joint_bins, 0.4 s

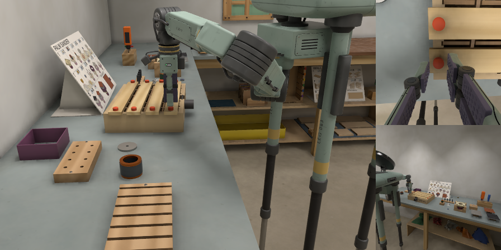R joints -56 111 62 129 56 95 -62, 523 -99 117, 0 -3 -100, -33 -95 3, 26. Torso joints 593. Base. Camera 794 921 455, -28 -88 -38, -95 31 -1

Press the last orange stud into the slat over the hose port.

114 140 83 123 89 149 122 148 128 128 128 128
